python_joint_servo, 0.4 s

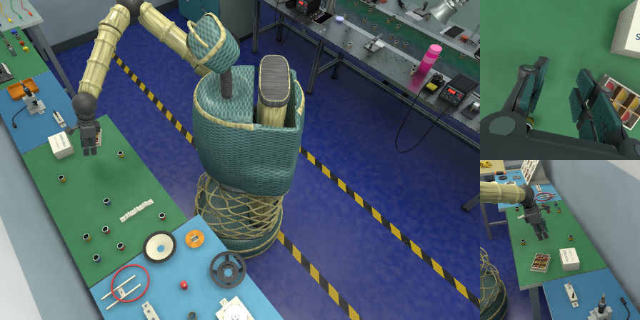R joints 127 19 64 113 106 55 56, 647 120 889, 23 19 -96, 51 -86 -5, 41. Torso joints 443. Camera -46 938 1987, 3 -58 -81, -100 -5 1
arm.servo_j([2.215, 0.330, 1.111, 1.969, 1.850, 0.954, 0.973])
arm.gripper.move(0.041)
torso.move(0.443)

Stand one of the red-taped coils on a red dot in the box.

arm.servo_j([2.190, 0.241, 1.178, 1.997, 1.733, 0.809, 0.963])
